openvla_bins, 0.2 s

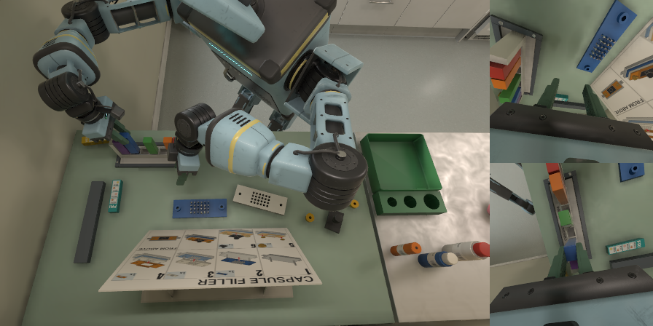R -357 -78 750, 21 39 90, 3 91 -40, 19. L -184 29 714, -36 57 73, 23 82 -52, 46. Base. Camera 799, 6 -41 -91

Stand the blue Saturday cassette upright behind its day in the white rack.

128 130 131 128 128 128 33 128 128 128 128 128 128 107 128 128 128
